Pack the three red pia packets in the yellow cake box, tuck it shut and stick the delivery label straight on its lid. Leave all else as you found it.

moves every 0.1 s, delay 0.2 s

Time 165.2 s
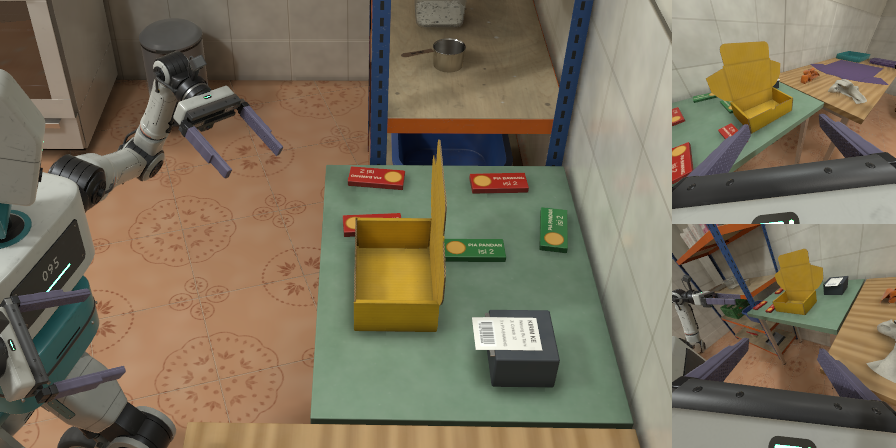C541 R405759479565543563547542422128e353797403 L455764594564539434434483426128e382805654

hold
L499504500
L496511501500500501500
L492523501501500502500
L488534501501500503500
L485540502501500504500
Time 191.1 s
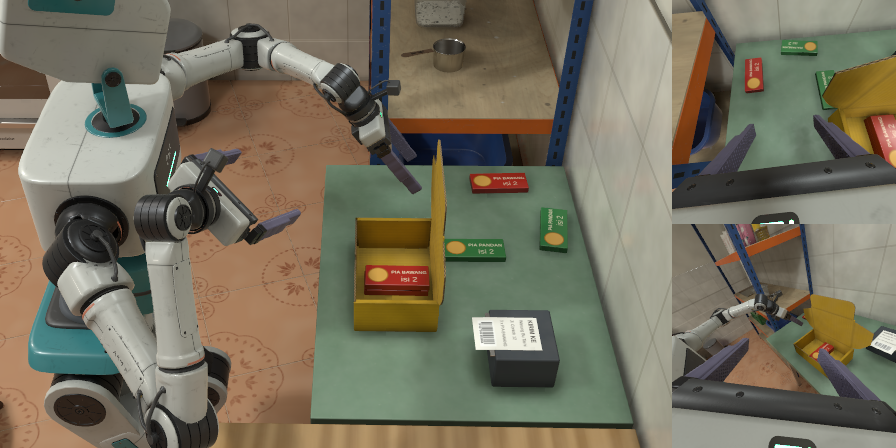C541 R467723525542543580569542441128e441761436 L539791621557582498503496400108e447747675

L550506516503492495500
L551505512503491494500e528502472
L550508510503491494500e528502469
L546511508504492495500e526503466
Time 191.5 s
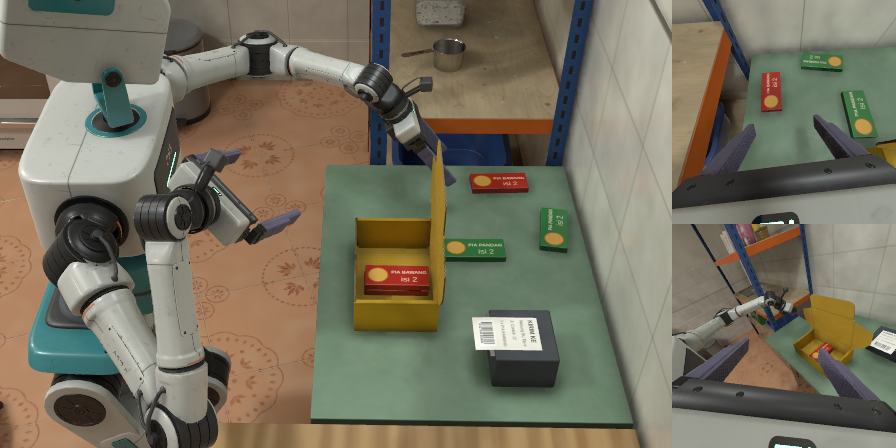C541 R467723525542543580569542441128e441760436 L557794630560580503510497401108e453749669

L534513505503494496500
L520512503
L509508501
L503502499500499499500
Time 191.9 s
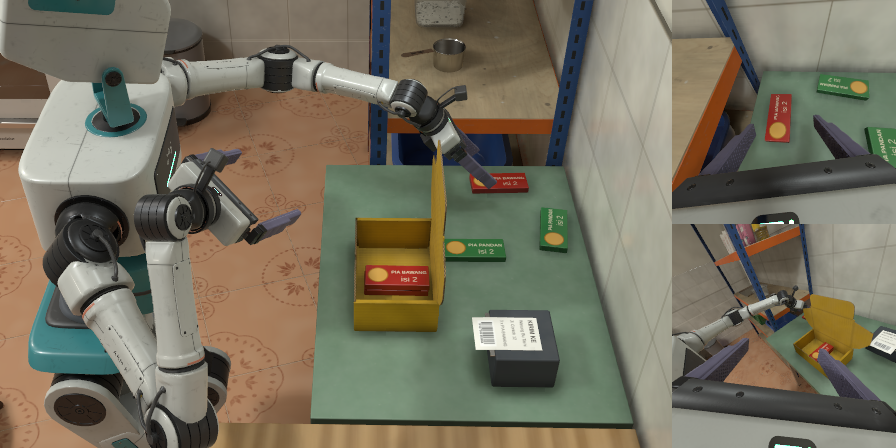C541 R467723525542543580569542441128e441760436 L577800633565575514521500402108e464750654

hold
hold
L503508500
L506515501
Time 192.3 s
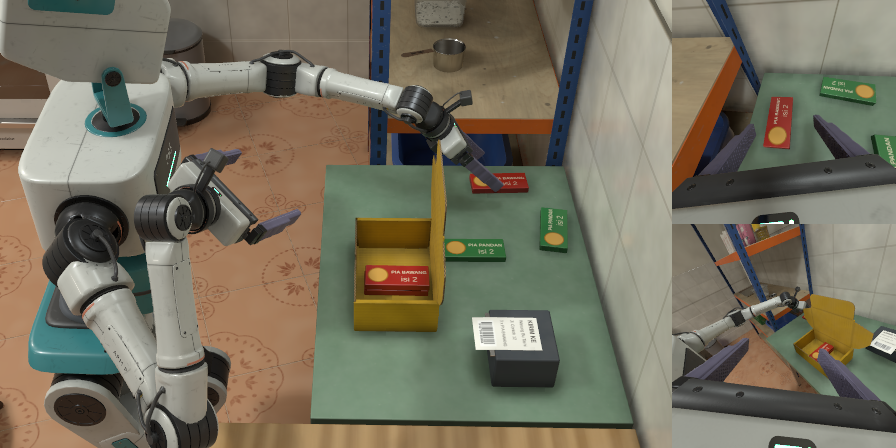C541 R467723525542543580569542441128e441760436 L578801634565575515522500402108e465750653

L508520502
L508520502
L506517501
L504511501
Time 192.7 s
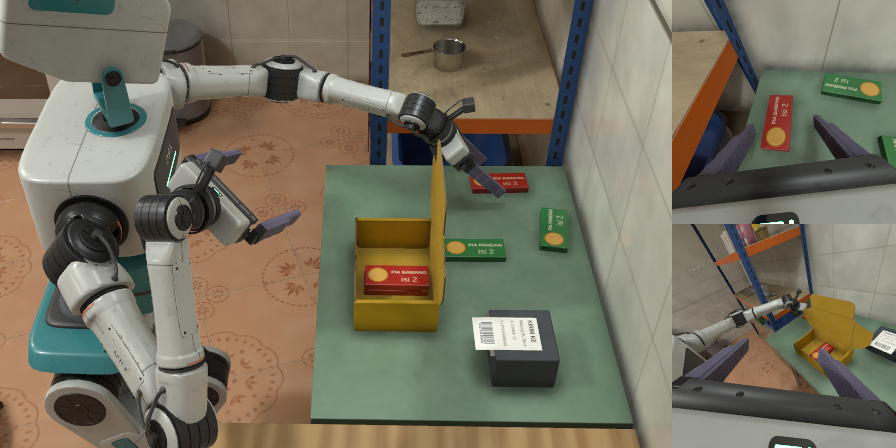C541 R467723525542543580569542441128e441761436 L580806634565575515522500402108e466752650

hold
L500501500
hold
L500500500500500500460
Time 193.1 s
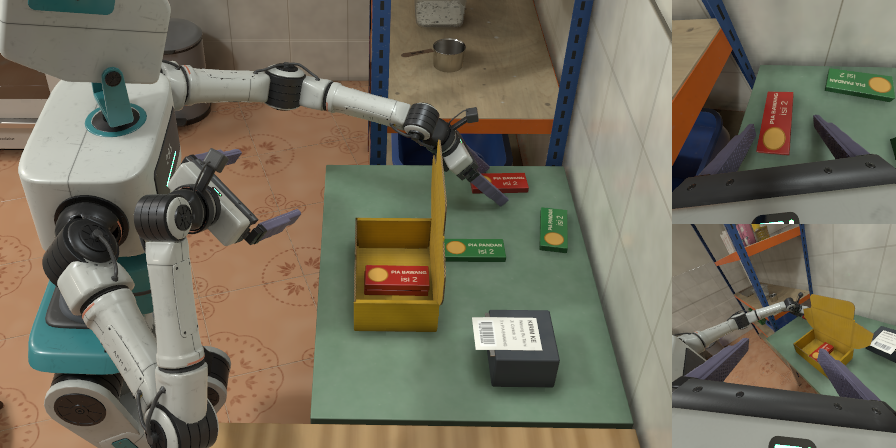C541 R467723525542543580569542441128e441760436 L582812634565575515522500402108e467754647

L500499500500500500460
L500499500500500500460
hold
L500500500500500500460
L500500500500500500472
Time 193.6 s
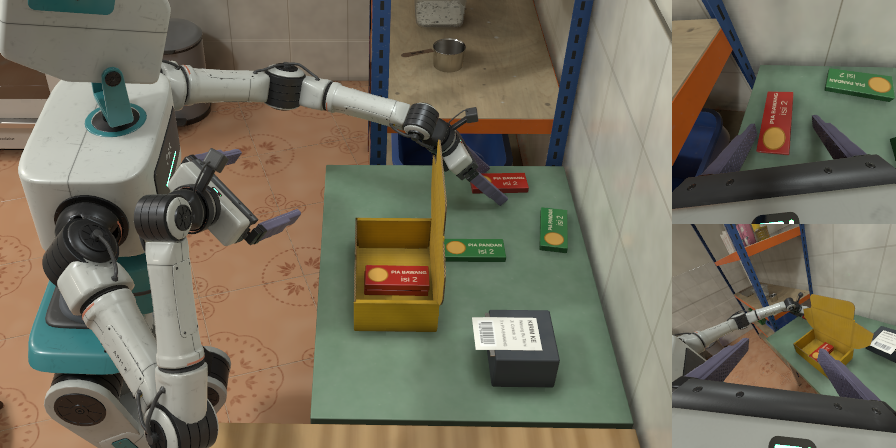C541 R467723525542543580569542441128e441761436 L582812634565575515522500402081e467754647

hold
hold
hold
hold
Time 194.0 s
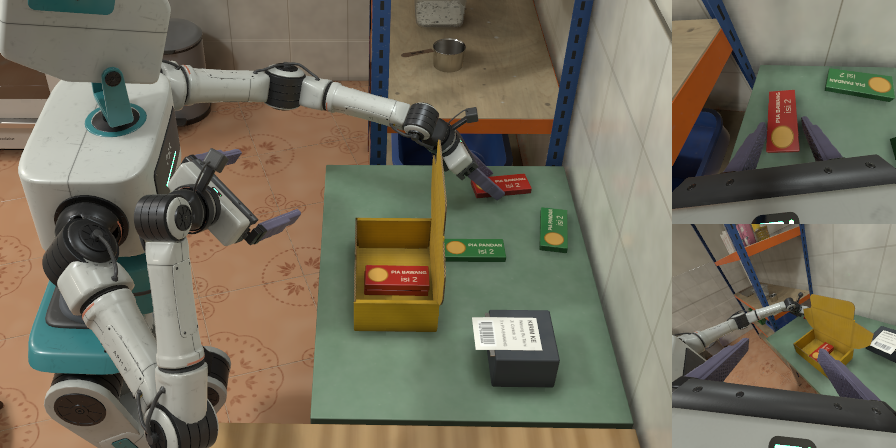C541 R467723525542543580569542441128e441761436 L582812634565575515522500402056e467754647

L500499500
L500493500
L497486499
L486477495499502500500
L474473492497504500500
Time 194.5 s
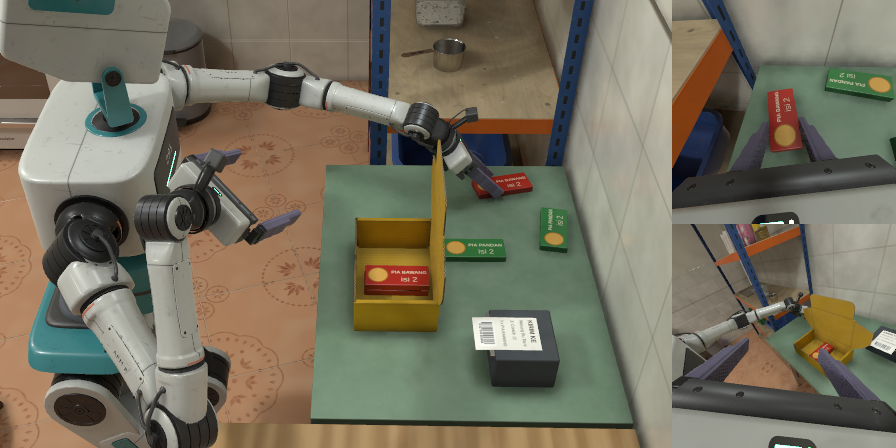C541 R467723525542543580569542441128e441761436 L582811634565575515522500402055e467754647

L463479490496506500500
L456488487495506501500
L454493484495506502500
L456494482496505502500
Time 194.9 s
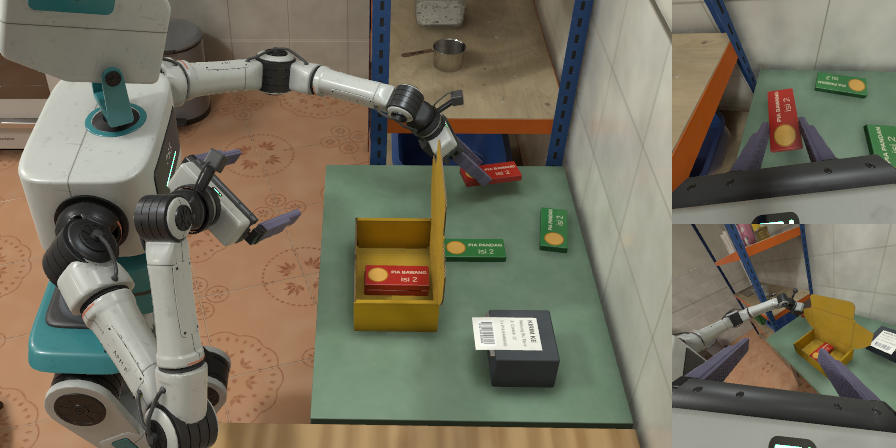C541 R467723525542543580569542441128e441761436 L569800631566575507516496401055e457752664

L463495484498503501500
L473496488499502501500
L486498493499501501500
hold
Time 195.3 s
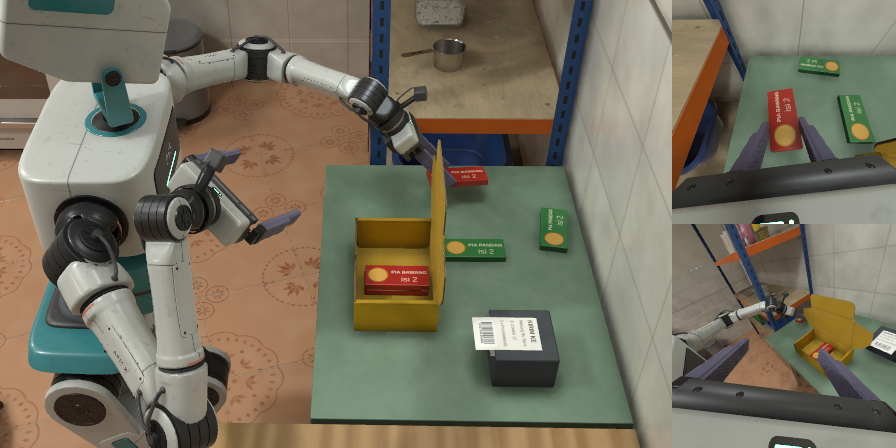C541 R467723525542543580569542441128e441761436 L553797625565576500510491401055e450751671

hold
hold
R505503498498498500495 L492498496500501501495
R512506494495495501500 L483495491499502502500
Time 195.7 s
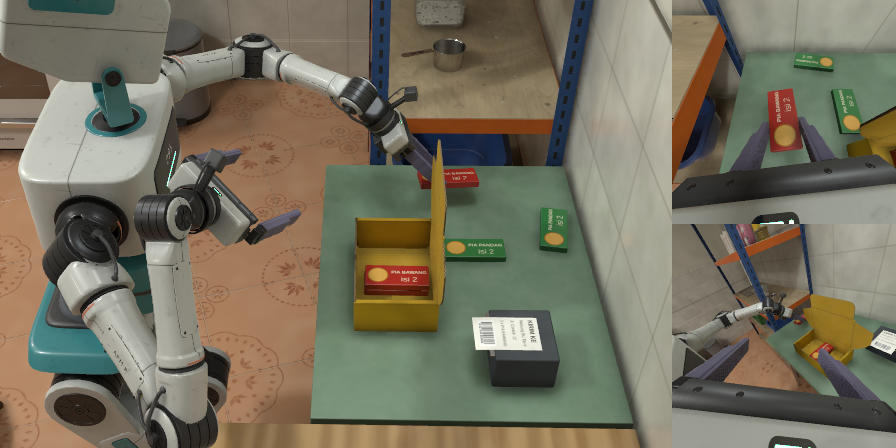C541 R467723525542543580569542441128e441761436 L550797623565576499510491401055e449751672

R521510490491492502500 L472492484498504502500e491493509
R527513487487490501495 L462490478498504503500e490491510
R530514486486488501500e509482500 L456488476500503503500
R531515485486488502495e506475495 L456487474501502503500
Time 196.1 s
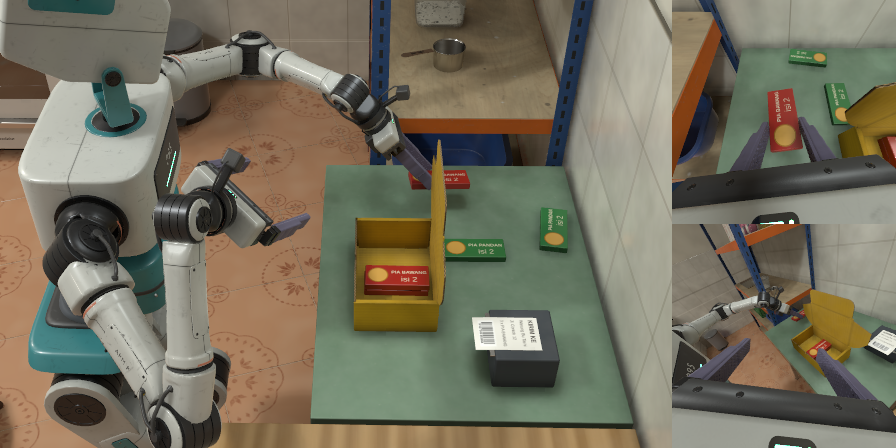C541 R474727521534552578573537443118e444759438 L540794619563578495506489401055e445749676

R532515484485488502500e507473496 L458488471
R533515485485489501495e511470501 L460490468501501501505
R533515486486489501500e513470505 L462491465501502501500
R534515485486489501495e516471510 L464492463502502501500
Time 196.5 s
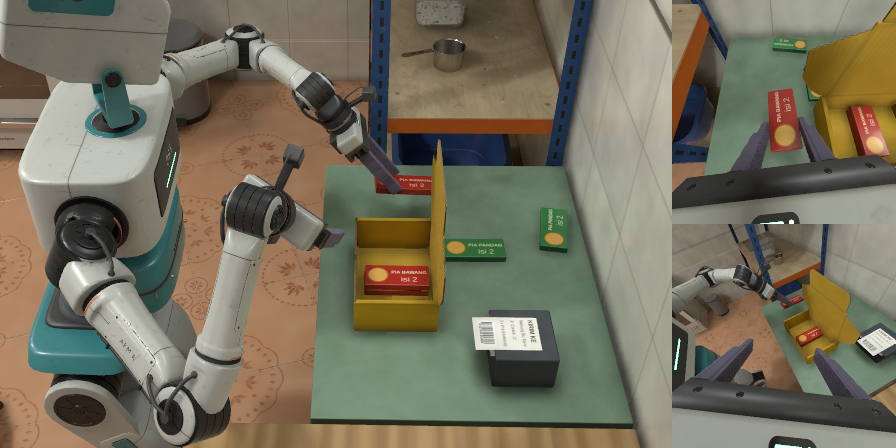C541 R487733515517569570583529452108e448747437 L521789607560579495504490401054e446747676

R534514486485489501500e517472514 L467493461502502501500
R534515486485489501495e518470517 L472495459502503500500
R535516487485489500500 L489496455502503498500
R535518489485489500495e517469523 L508499453502502496500
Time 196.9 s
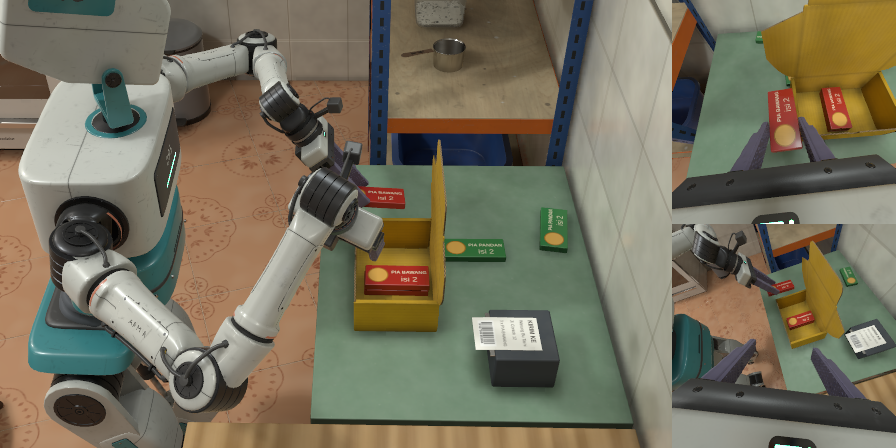C541 R502740508503583556590522462098e455735443 L505786591560580495501493400053e456748666

R536520492485488499500e514466524 L522503454502501496500
R537521494485488498495e513469529 L528506458502501495500
R537527502486488496500e513475532 L528514463502501495500
R539533508486489493495e514485534 L524523469502501496500
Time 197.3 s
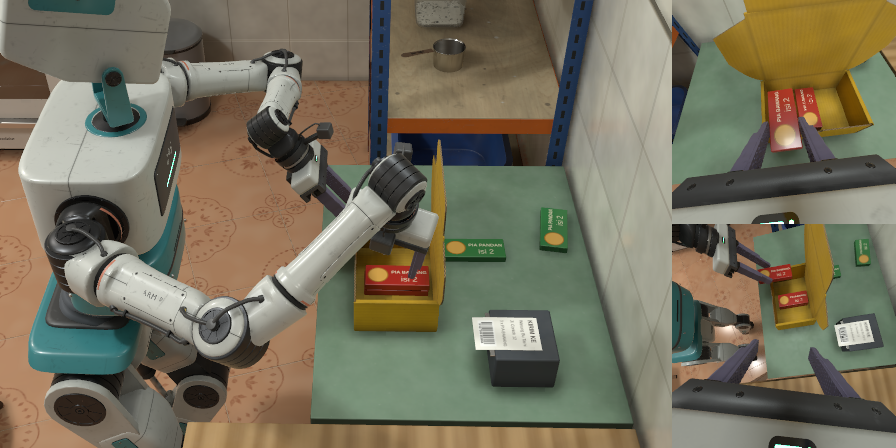C541 R515747503494592539595517473093e461725451 L508786574563578496498497400053e467750650

R539535511487489492500e517496538 L517528478501501497500
R537534512488489493495 L510529488
R529528511490491494500 L505525495499500499500
R520519508493494495495 L502519498
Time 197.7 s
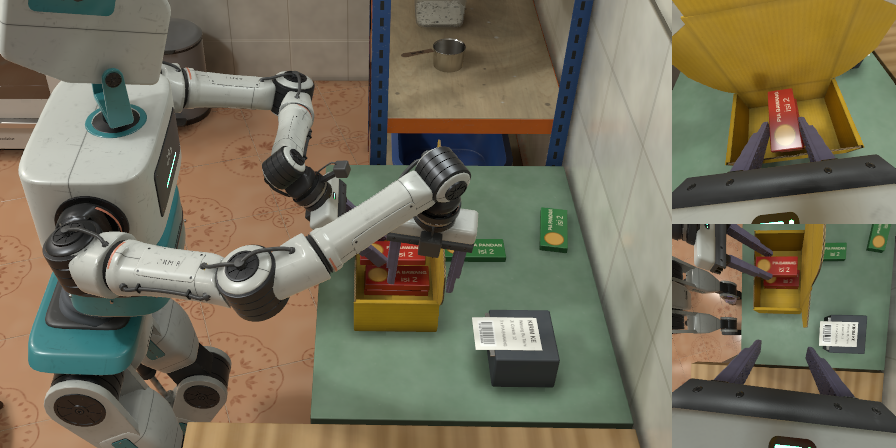C541 R531760505495598518599507488083e468718466 L517794560567574499497500400053e471753636

R511509504496497497500 L500512499
R504503502499499498495 L500507500500500499514
hold
R500500500500500500495
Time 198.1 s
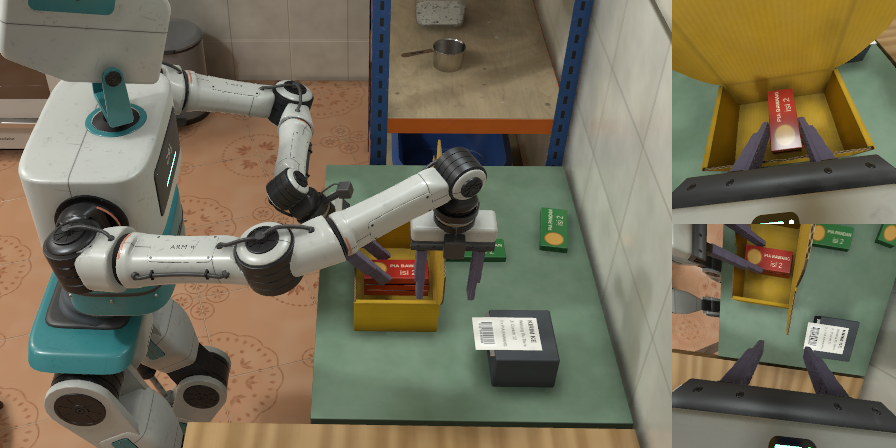C541 R540769508499600507600501497073e472719478 L519803558568573498497500400053e470758635

hold
R500500501500500500495
hold
R500500500500500500495
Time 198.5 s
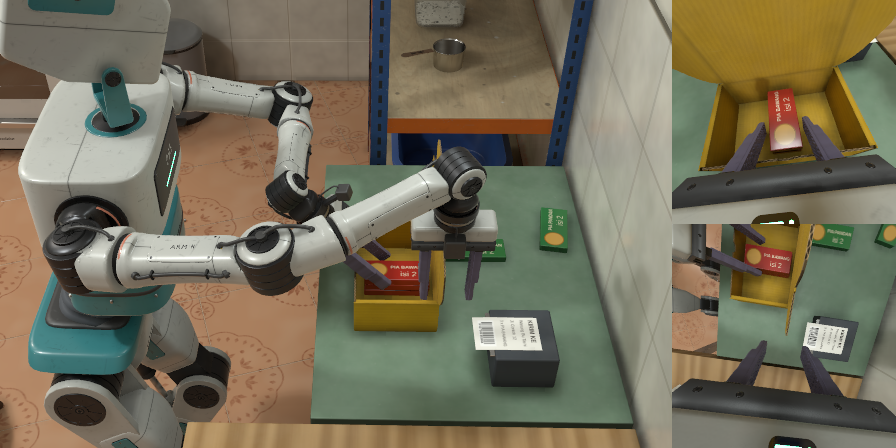C541 R541769508500600507600500498058e472719478 L519804558568573498497500400067e470758635

hold
R500500500500500500495
hold
R500500500500500500495
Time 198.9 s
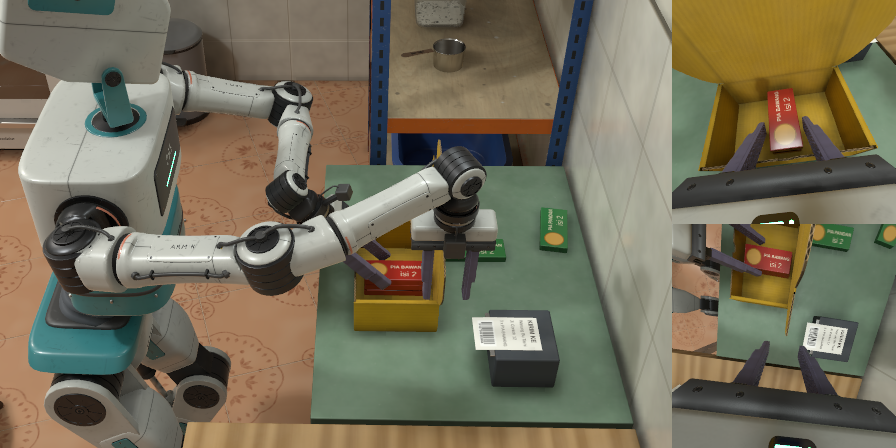C541 R541769508500600507600500498053e472719478 L519804558568573498497500400067e470758635

hold
R500500500500500500495
hold
L499498500
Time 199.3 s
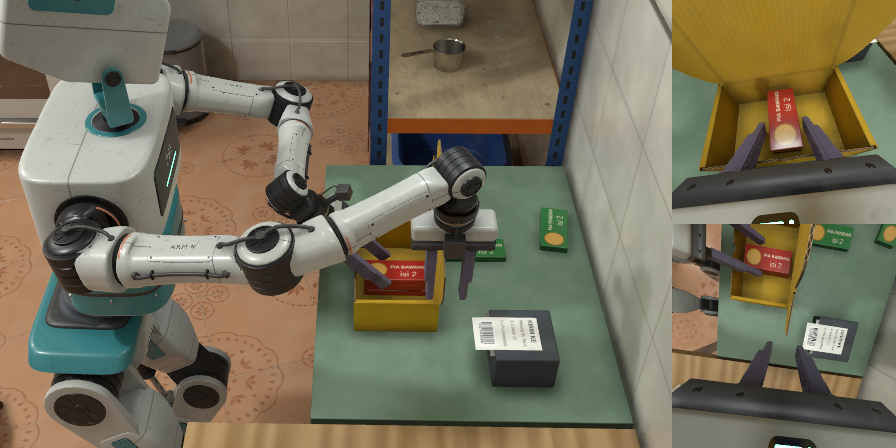C541 R541769508500600507600500498038e472719478 L519804558568573498497500400067e470758635

L498492501501501501500
L497483505502503501500
L498472514503508502500
R500500500500500500497 L500467522504513504500
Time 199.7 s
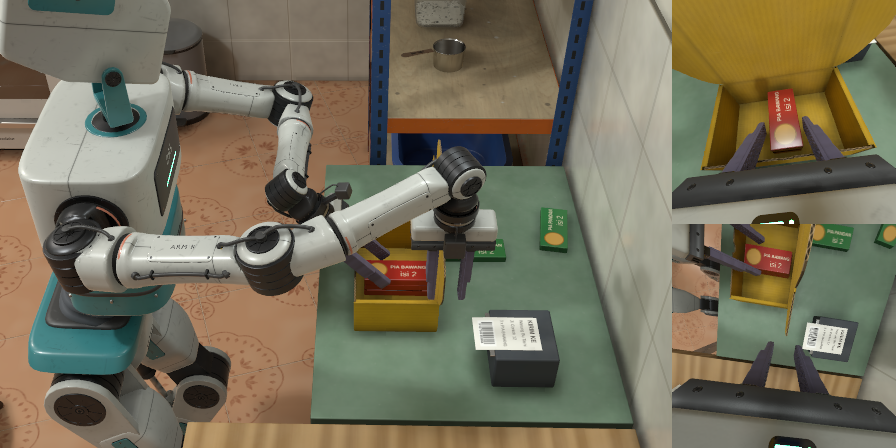C541 R541769508500600507600500498038e472719478 L518802558568573498497500400067e470757635

L503473527506516506500
L506480529507517506468
R500500500 L508485529506517506500
L508488529506518506500e483480532
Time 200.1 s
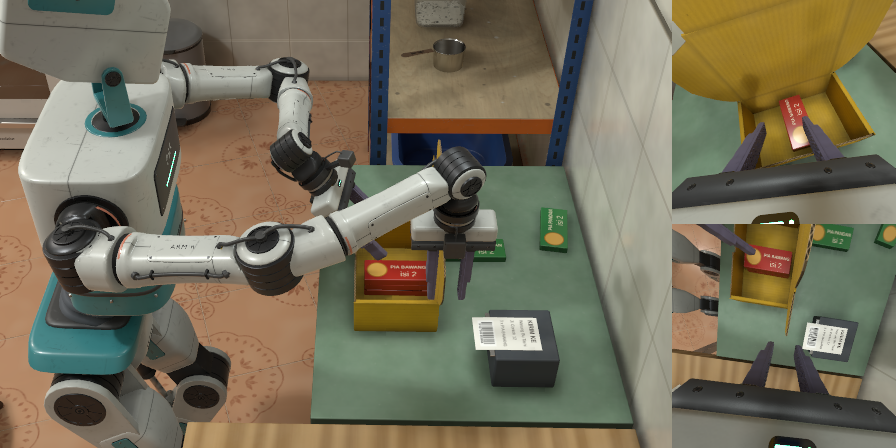C541 R541769508500600507600500498037e472719478 L519789569562578491476507403067e467746651

L509488530507518505500e484483526
L509488530507517505500e486487520
L509488530507517506500
L509488530507517506500
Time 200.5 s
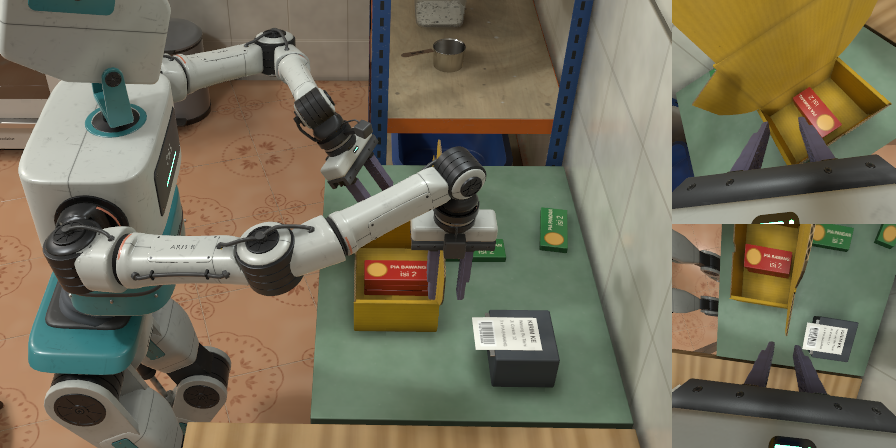C541 R541769508500600507600500498035e472719478 L523783582552584483451513414035e460739663

L510488531508517506500
L510489531508517506500
L511488529508517506500
L511489528508517506500
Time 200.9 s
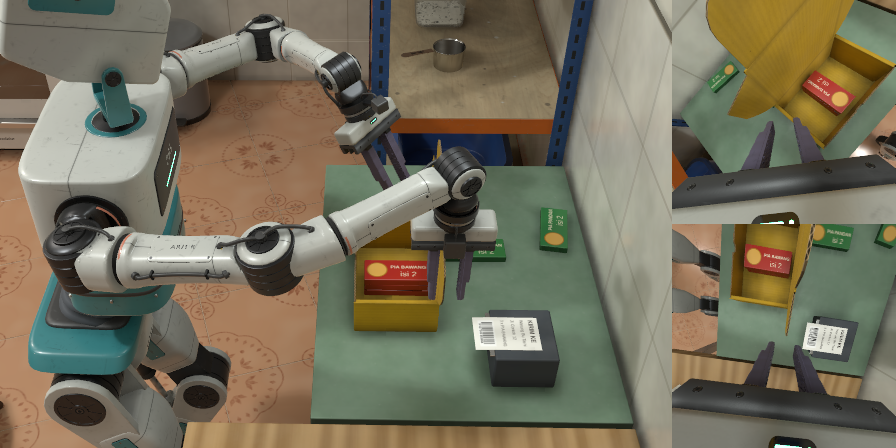C541 R541769508500600507600500498035e472719478 L527778595540590481429517431035e457735667

L511489525507517506500
L511490521507517506500
L512492514506517506500
L512494507505518507500
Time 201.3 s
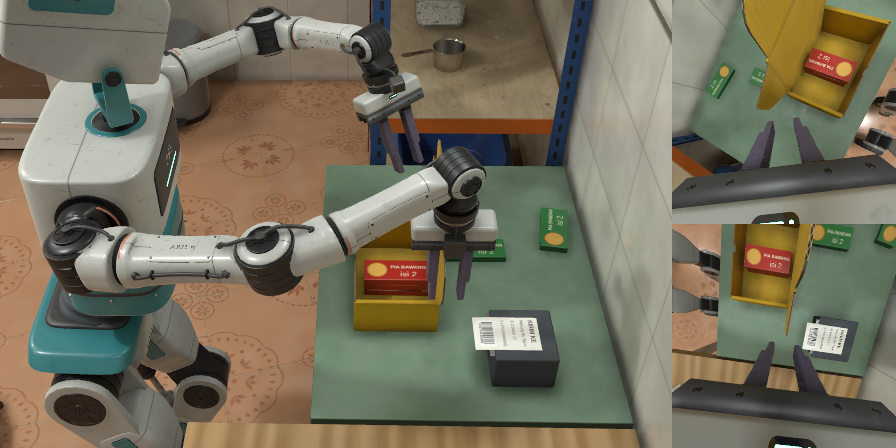C541 R541769508500600507600500498035e472719478 L533773607526595482413515453035e460730663

R500500500 L512495502504518507500
L513495499504517506500
L514496498504517506500
L513496498504516506500
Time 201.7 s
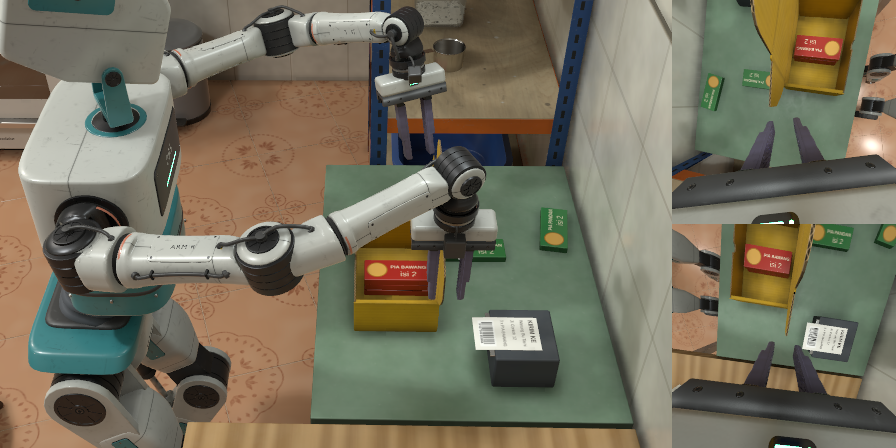C541 R541769508500600507600500498035e472719478 L537771609513598484403509476035e466727655

L509497499503512504500
L506498500502508502500
hold
hold
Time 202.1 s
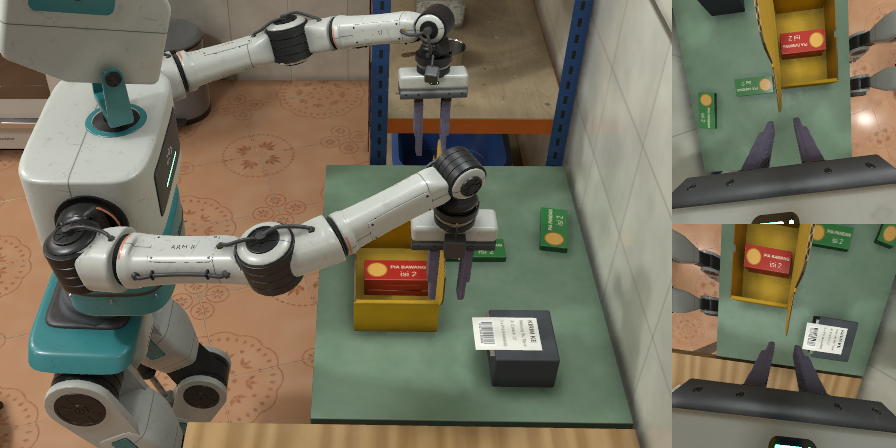C541 R541769508500600507600500498035e472719478 L542769608501599487400501499035e472722638

hold
hold
R500501498497501500500 L500501496503500500500
R500502500494501499500 L500503490505500500500
